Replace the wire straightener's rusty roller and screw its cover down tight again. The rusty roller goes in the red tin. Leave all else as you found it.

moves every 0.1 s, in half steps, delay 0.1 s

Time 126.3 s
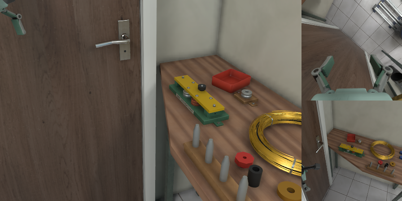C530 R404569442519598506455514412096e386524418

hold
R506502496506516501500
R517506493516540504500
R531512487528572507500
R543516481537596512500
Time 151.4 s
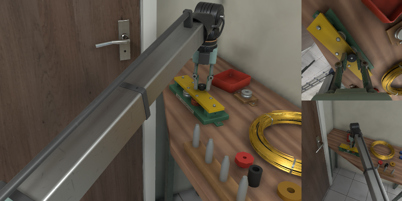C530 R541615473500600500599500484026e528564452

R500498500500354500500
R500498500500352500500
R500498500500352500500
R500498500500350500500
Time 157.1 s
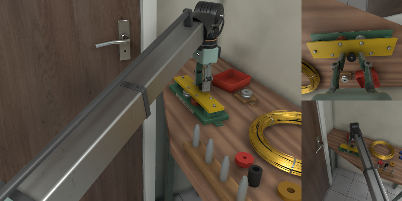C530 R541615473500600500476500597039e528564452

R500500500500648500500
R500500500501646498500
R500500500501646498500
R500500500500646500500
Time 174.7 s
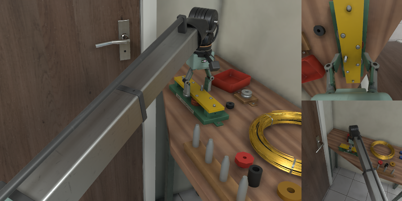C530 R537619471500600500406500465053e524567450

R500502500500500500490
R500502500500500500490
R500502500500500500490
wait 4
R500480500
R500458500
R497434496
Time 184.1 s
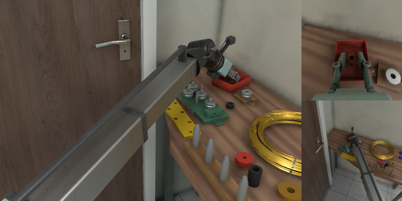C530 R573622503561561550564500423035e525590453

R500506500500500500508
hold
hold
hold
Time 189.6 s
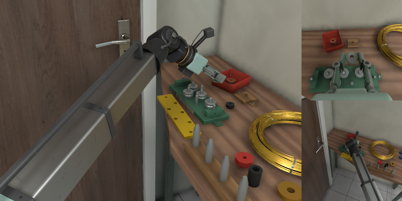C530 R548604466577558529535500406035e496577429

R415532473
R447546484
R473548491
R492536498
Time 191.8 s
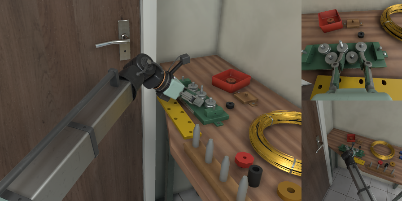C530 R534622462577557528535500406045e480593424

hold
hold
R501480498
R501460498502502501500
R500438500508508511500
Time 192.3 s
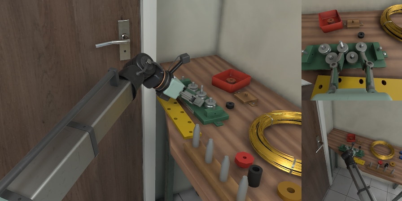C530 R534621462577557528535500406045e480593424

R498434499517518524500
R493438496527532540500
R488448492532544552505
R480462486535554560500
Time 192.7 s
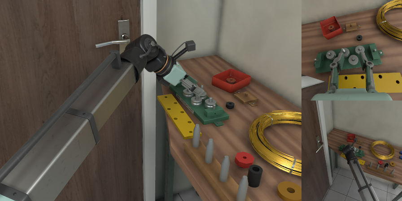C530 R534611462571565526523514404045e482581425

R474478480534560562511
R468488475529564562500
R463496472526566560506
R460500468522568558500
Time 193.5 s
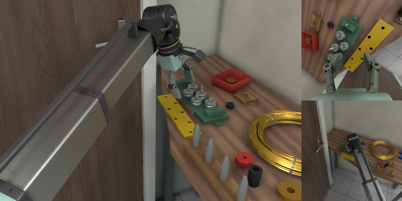C530 R523608454530595511438528427067e494562426

R479532485498578548500
R485536490494570542500
R491532495494558535500
R495522497494538521500
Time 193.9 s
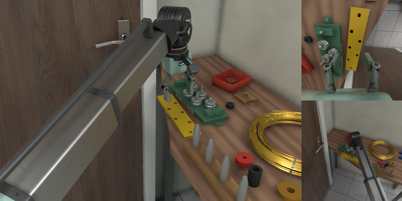C530 R520613451507600503409508460067e502563428

R498512499496520512500
hold
hold
hold
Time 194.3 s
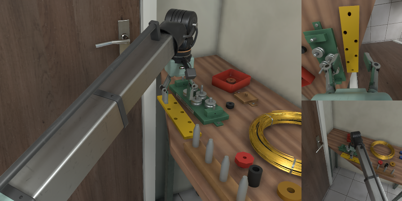C530 R519615451500600500404500472067e507565430

R500514500
R502528501
R502546501
R502554501
R500554500
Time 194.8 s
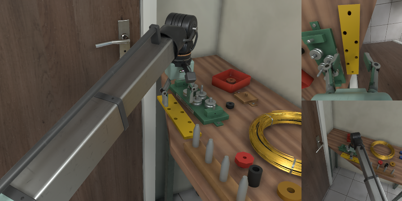C530 R519619451500600500404500472067e507568430

R500548500
R500532500
R500518500
hold
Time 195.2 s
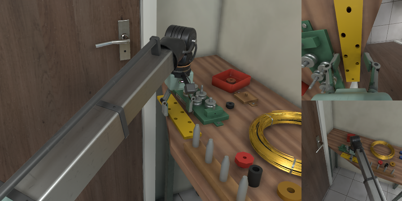C530 R519626451500600500404500472067e507575430

hold
R500500500500500500460
R500500500500500500460
R500500500500502500460
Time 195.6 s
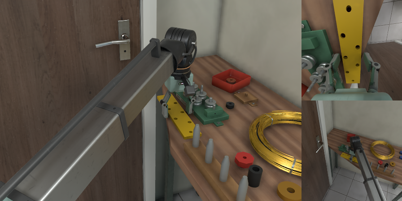C530 R519627451500600500404500472067e507576430

R500500500500502500460
R500500500500500500490
R500500500500500500490
R500500500500500500490
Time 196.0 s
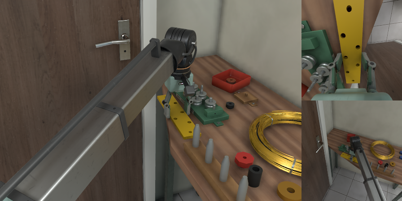C530 R519627451500600500404500472053e507576430

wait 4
R500484500
R500462500
R500428500
R501402503
R512392515500498500500
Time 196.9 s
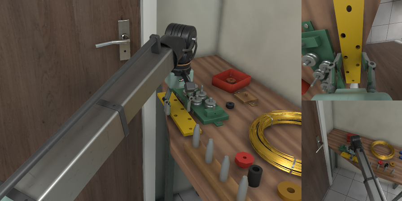C530 R519623451500600500404500473053e507572430

R528400532500496500500
R552430558500494500500
R567462576500492500500
R576488585500490500500
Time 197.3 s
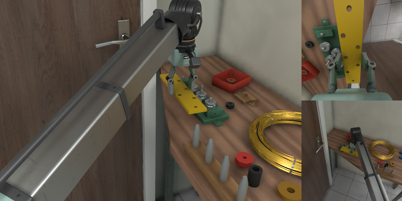C530 R522608454500600500404500471053e511558435

R572504584500490500500
R555516564
R536524543
R519520521
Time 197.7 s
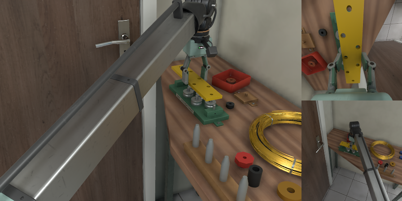C530 R535607469500600500406500466053e522557448

hold
R502502501
hold
hold
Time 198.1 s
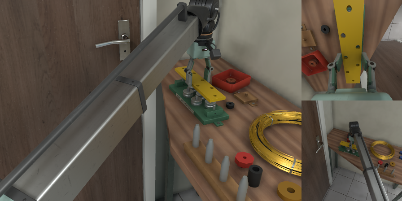C530 R537610471500600500406500466053e524559451

hold
R500504500500498500500
R500514500
R500522500
R501526498
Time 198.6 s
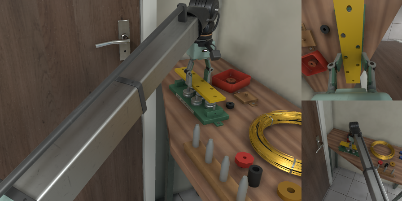C530 R537610471500600500406500465053e524560451

R501526498
R500526500
R498524499
R498522499
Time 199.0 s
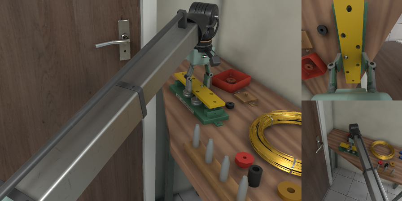C530 R537615471500600500406500465053e524564451

R498514499
hold
R500500500
hold
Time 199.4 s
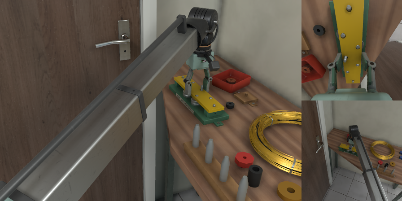C530 R537619471500600500406500465053e524567451

hold
R500500500500500500512
hold
hold
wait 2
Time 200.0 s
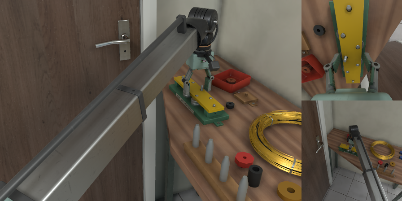C530 R537619471500600500406500465066e524567451

hold
R500478500
R500456500500494500500
R505434498500470500500
R512430495500442500495
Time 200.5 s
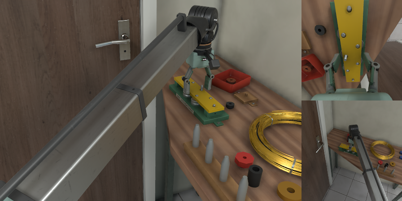C530 R537616471500600500407500464065e524565451

R527446491500418500500
R541466485500406500490
R557484480500400500500
R568494476500398500496
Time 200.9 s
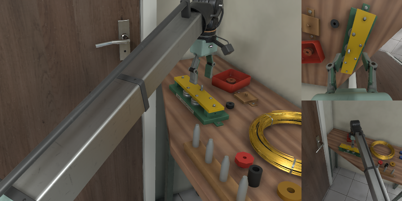C530 R541606470500600500427500432055e527556450

R573498476500398500500
R575500475500398500495
R573504476500396500500
R567510478500396500500
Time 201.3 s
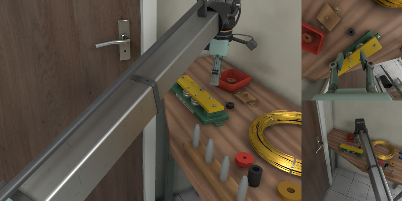C530 R552606466500600500475500403045e538555446

R555522481500396500500
R541534485500400500500
R527542491500410500500
R516542495501426498497
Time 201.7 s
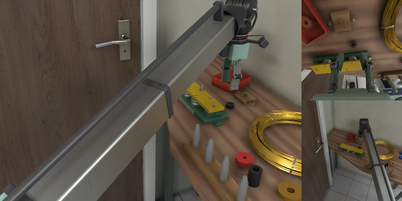C530 R562609463499600500533500406046e547558444

R508532497501450498497
R501518498500474500497
hold
hold
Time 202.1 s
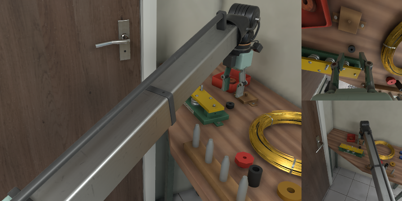C530 R564614462500600500562500422043e549563443

hold
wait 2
R500514500
R500528500
R499546502
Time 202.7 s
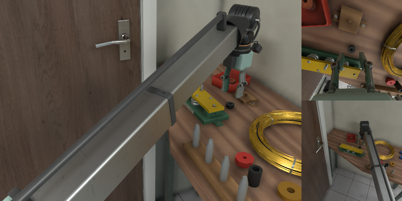C530 R564615462499600500563500422043e549564443

R499554502
R499554502
R500548500
R500530500
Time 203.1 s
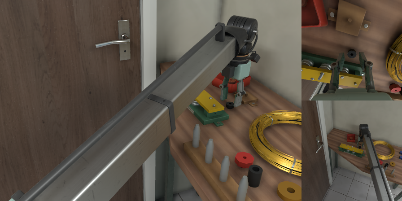C530 R563624462499600500563500422043e548571443

R500518500
hold
hold
R500500500500500500460
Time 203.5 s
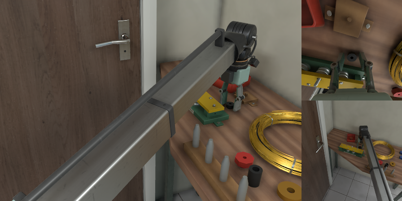C530 R563627462499600500563500422043e548574443

R500500500500500500460
R500500500500500500460
hold
R500500500500500500471
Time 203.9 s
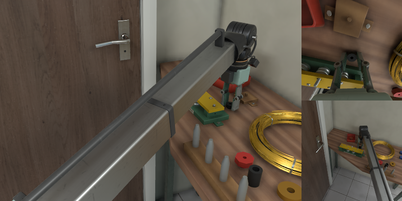C530 R563627462499600500563500422025e548575443

hold
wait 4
R500478500500498500500
R500454500
R500414500501494498500
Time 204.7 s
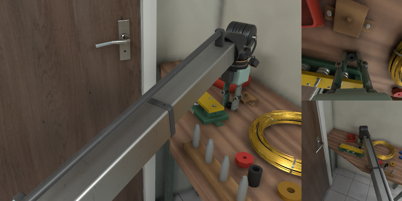C530 R563626462499600500563500423025e548574443

R492390503500494500500
R463394515500490500500
R428420531500490500500
R399456545498490499500
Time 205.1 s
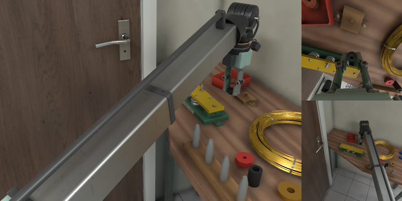C530 R562611463500600500566501425025e547560444

R387484550498492499500
R405508541500494500500
R431524530
R465524516
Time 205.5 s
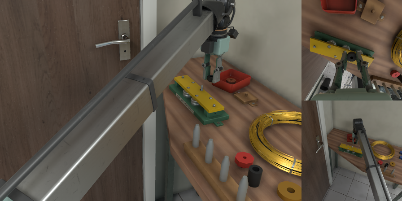C530 R545606470500600500570500428025e532556450

R485514508500498500500
hold
hold
hold
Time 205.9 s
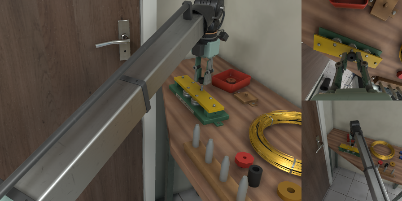C530 R541609472500600500570500429025e528559452

R500508500
R500514500
R500520500
R500522500
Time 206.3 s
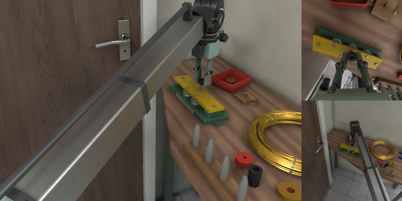C530 R541610472500600500571500429025e528559452

R500522500
R500520500
R500514500
hold
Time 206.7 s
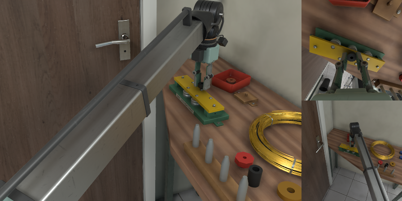C530 R541614472500600500571500429025e528563452

hold
R500504500500546500500
R500504500500594500500
R500504500500632500500
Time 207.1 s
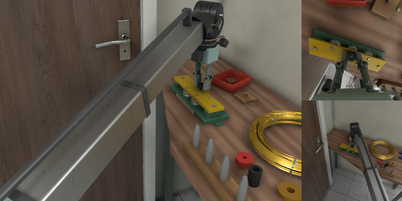C530 R541614472500600500568500426025e528563452

R500504500500644500500
R500504500500648500500
R501504498500650500500
R499504497500650500500
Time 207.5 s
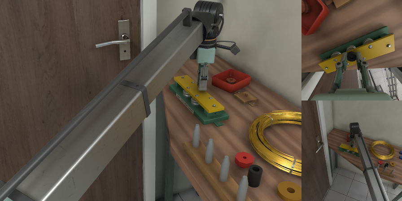C530 R541614472500600500488500401025e528563452

R499502497500650500500
R499502497500650500500
R499502497500650500500
R499502497500650500500
